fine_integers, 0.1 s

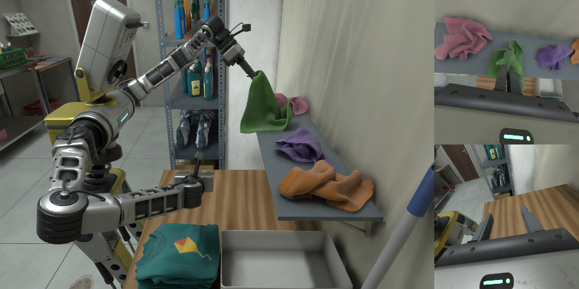R 373 -135 1053, 0 95 -31, 100 0 0, 60. L 559 86 1323, 66 -9 -74, -13 -99 0, 4. Base. Camera 462 -931 1559, -3 89 -45, 100 3 -1
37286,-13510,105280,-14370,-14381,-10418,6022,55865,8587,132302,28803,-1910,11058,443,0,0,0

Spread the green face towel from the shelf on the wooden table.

37292,-13502,105279,-14375,-14382,-10419,6022,54008,8851,135556,28918,-1506,11108,253,-1,-1,2
